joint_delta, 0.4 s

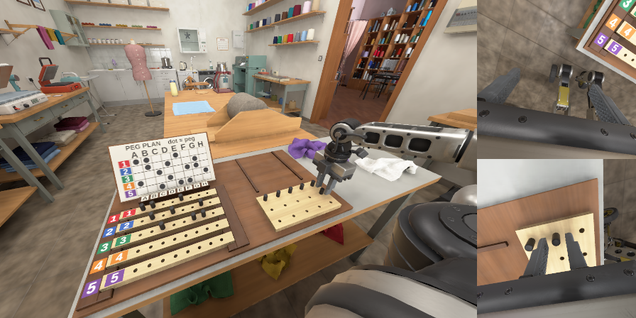R joints 77 107 -87 107 -89 80 -74, 269 -529 56, 0 1 -100, -97 26 0, 28. L joints -29 129 39 127 120 -74 55, 333 228 183, 0 0 -100, 0 -100 0, 110. Torso joints 345. Base. Head -36 33. Camera 112 -52 438, 68 -49 -55, -59 -81 0

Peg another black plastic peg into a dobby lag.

R490496485497495475501500 B500500500
